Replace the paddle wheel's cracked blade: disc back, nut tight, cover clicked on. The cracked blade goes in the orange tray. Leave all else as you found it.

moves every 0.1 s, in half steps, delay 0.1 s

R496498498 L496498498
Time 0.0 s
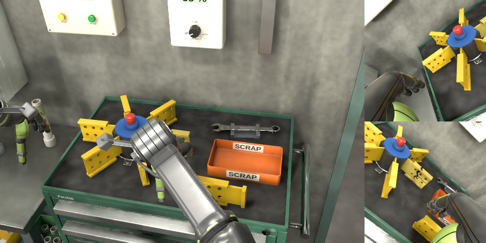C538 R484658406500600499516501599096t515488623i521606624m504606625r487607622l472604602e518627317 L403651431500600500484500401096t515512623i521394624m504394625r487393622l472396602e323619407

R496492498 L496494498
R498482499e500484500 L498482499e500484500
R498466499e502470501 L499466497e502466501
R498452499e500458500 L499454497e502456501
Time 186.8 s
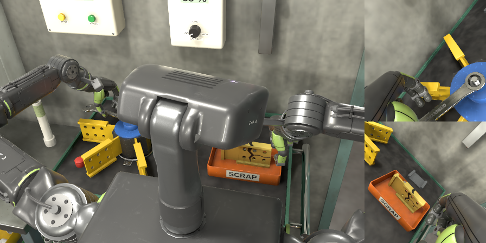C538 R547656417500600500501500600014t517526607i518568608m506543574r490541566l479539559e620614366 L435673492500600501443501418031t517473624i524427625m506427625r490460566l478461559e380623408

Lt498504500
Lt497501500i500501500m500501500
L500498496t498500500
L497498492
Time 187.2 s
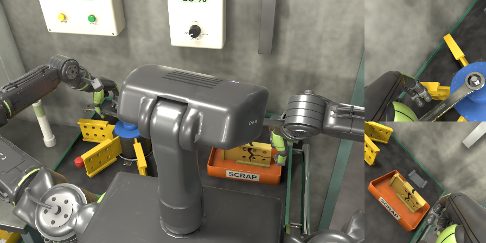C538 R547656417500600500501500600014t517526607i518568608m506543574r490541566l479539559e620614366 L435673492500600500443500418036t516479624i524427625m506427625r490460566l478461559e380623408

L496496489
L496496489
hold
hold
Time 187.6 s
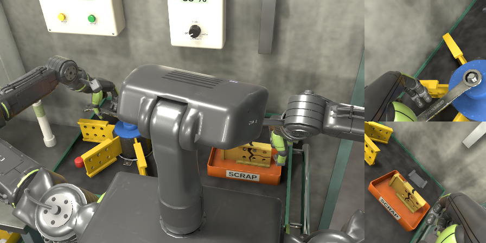C538 R547656417500600500501500600014t517526607i518568608m506543574r490541566l479539559e620614366 L434673491500600500443500418035t515479624i524428625m506428625r490460566l478461559e379624407

hold
L501498498494498493500
L500500500488496488500t500495500i500502500m500502500r500500499l501500499
L501502503485496485500t500497500i500503500m500503500r500501500l501500500
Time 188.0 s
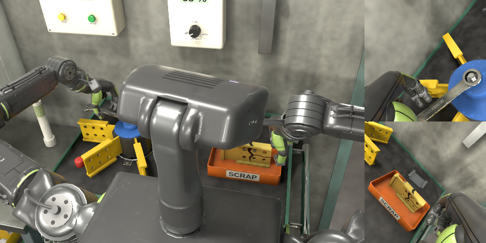C538 R547656417500600500501500600014t517526607i518568608m506543574r490541566l479539559e620614366 L434673491502600499443500418035t515479624i524428625m506428625r490460566l478461559e379624407

L501502503487496486500t500496500i500502500r500500499
L500500500493496491500t500501500i500499500m501500500r500500501
Lt500501500i500501500m501500500
L502496496500500500500t500501500i500501500m500500501
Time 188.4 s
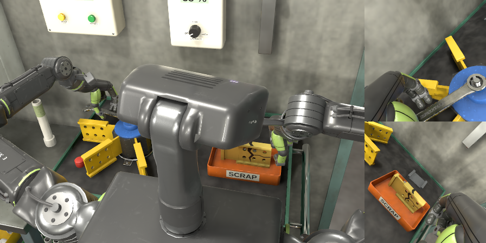C538 R547656417500600500501500600014t517526607i518568608m506543574r490541566l479539559e620614366 L434674491512599490446498416029t515475624i524430625m506431625r490460566l479461559e380624409

Lt500496500i500504500m499505500
Li500504500
Lt500495500i500504500m500506500
Lt500496500i500505500m500505500
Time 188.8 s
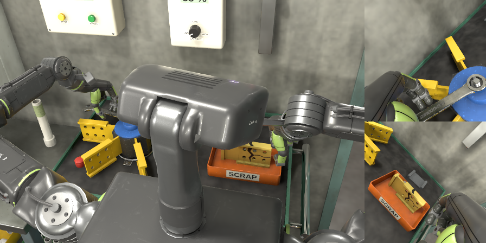C538 R547656417500600500501500600014t517526607i518568608m506543574r490541566l479539559e620614366 L434674491512599490446498416024t515473624i524433625m506434625r490460566l479461559e380624409

Lt500496500i500504500m500505500
Lt500496500i500505500m500501500
L502498496t500496500i500505500
Lt500500499i500501500m500502499
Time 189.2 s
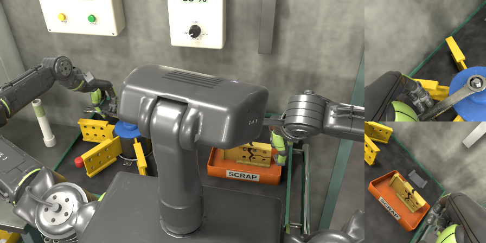C538 R547656417500600500501500600014t517526607i518568608m506543574r490541566l479539559e620614366 L434674492512599490446498416015t515468624i524438625m506438626r490460566l479461559e380624409

Lt500496499i499502499m500505498r500500499
Lt501491497i499504498m500507497r500500497l500500498
Lt501487496i499506497m500507497l500500497
Li499506498r500500497
Lt501489497r500500497l501500497
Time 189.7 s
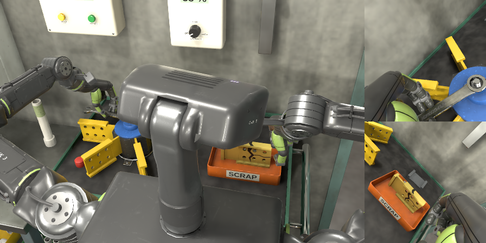C538 R547656417500600500501500600014t517526607i518568608m506543574r490541566l479539559e620614366 L434674491512599490446498416012t515466624i524439625m507439625r490460564l479461558e380624409

Lt501490497m499507497r500500497
Lr500500497l501499498
Lt501493498i499505499m500506498l500500499
Lt500497499i500502499m500502499r500500501
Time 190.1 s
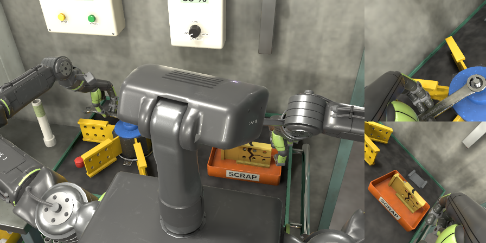C538 R547656417500600500501500600014t517526607i518568608m506543574r490541566l479539559e620614366 L434674491512599490446498416012t515466624i523439625m506439625r490460560l479460554e380624409

Lt500501500i500499500m500499500l500501501
Lt500503500i500497500m500497500l500500501
Lt500505500i500495500m500495500
Lt500511501i500489500m500489500r500500502l500500502
Li500492500m500492500r500500503
Lt500506500m500496500r500499503
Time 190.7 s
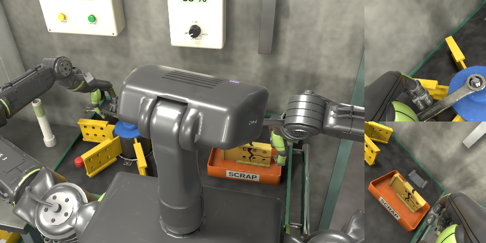C538 R547656417500600500501500600014t517526607i518568608m506543574r490541566l479539559e620614366 L434674491512599490446498416025t515472624i524432625m506432625r490460562l479461556e380625409

Lr500500502l500500502
Lr500500502
Ll500500502
hold
hold
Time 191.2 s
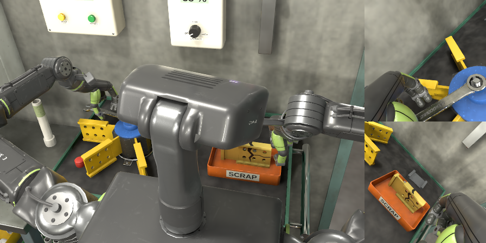C538 R547656417500600500501500600014t517526607i518568608m506543574r490541566l479539559e620614366 L434674491512599490446498416035t515478624i523428625m506428625r490460566l478461559e380625409

L502498496t500498500i500501500m500502499
L502500496t501494499i500503500m500504499r500499498l501500499
Lt500496500i500504500m500505500r499500500l501500500
Li500504500
Lt500498501i500504500m500504501r500500501l500500501
Li500504500m500505500
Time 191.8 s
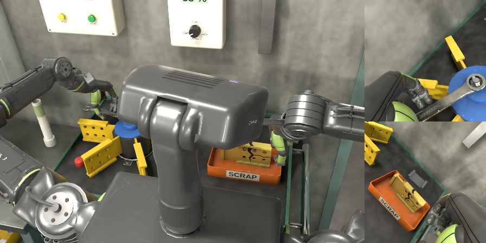C538 R547656417500600500501500600014t517526607i518568608m506543574r490541566l479539559e620614366 L434674491512599490446498416027t515474624i523432625m506432625r490460566l479461559e380625409

Lt500497500i500504500m500505500
Lt500495500i500505500m500506500
Li500505500m500501500
Lt500496500i500505500m500500499
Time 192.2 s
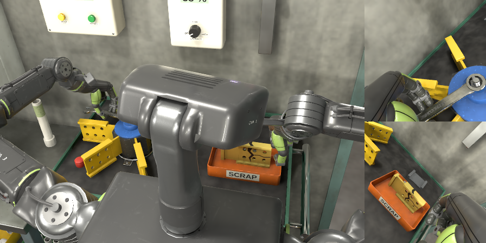C538 R547656417500600500501500600014t517526607i518568608m506543574r490541566l479539559e620614366 L434674491512599490446498416018t515471624i523437625m506437626r490460566l479461560e380625409

Lt500496500i500500499
Lt500497499i500502499m500504499
Lt500493498i499505499m500506499r500500498l500500498
Lt501489496i499508498m499508497r500500497l501500497
Lm499508497r500500497
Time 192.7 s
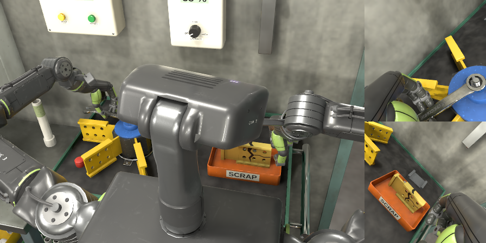C538 R547656417500600500501500600014t517526607i518568608m506543574r490541566l479539559e620614366 L434674491512599490446498416014t515467624i524438626m507438626r490460566l479461559e380625409

Lr500500497l501499497
Lr500500497
Lt501489497r500500497l500500498
Lr500500497l500500498
